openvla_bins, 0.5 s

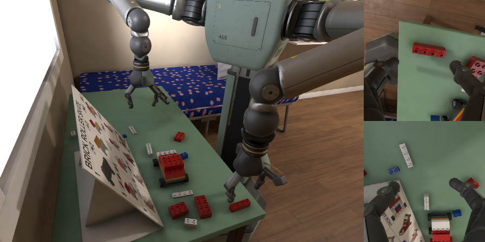R -161 -71 887, -6 86 50, 95 -11 30, 75, tips 0 -48 145, 23 103 129, 0 45 146, -23 99 132. L 176 196 602, 0 85 52, -89 24 -39, 77, tips 0 49 145, 23 -103 129, 0 -46 146, -23 -103 129. Base. Camera 530, 5 -86 -50

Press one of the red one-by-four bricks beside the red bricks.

128 128 128 128 128 128 153 128 128 128 128 128 128 128 128 128 128 128 128 128 131 130 128 139 135 156 128 128 128 128 128 128 128 128 128 128 128 128 128 128 128
